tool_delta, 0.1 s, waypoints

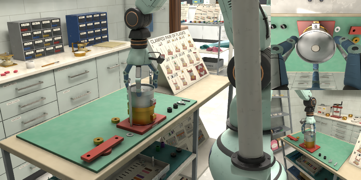R 5 342 1033, 0 100 1, -92 0 -40, 99, tips 0 -59 148, 50 28 148, -49 28 148. Base. Camera 499, -1 32 95, 100 4 0

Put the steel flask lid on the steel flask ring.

R500500501500501500543t500479499i520513499m478513499 B500500500
